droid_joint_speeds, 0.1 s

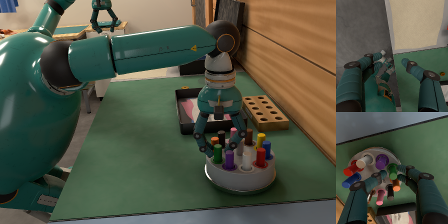R joints 114 141 -88 86 107 -94 -166, 243 -691 84, -1 1 -100, -73 68 2, 22, tips 0 -20 146, 12 19 147, -12 19 146. L joints 145 85 -70 108 -58 113 17, 426 245 232, 1 0 -100, 71 -71 0, 42, tips 0 30 146, 12 -29 147, -12 -29 146. Torso joints 295. Base. Camera -164 -1115 433, 51 76 -40, 81 -58 -7

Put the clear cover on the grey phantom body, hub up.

[-0.04, -0.01, 0.16, -0.07, 0.01, -0.13, -0.02, 0.83, 0.000, 0.000, 0.000, 0.000, 0.000, 0.000, 0.000, 0.000, 0.000, 0.00, 0.00, 0.00, 0.00, 0.00, 0.00, 0.00, 0.67, 0.000, 0.000, 0.000, 0.000, 0.000, 0.000, 0.000, 0.000, 0.000, 0.000, 0.000, 0.000, 0.00]
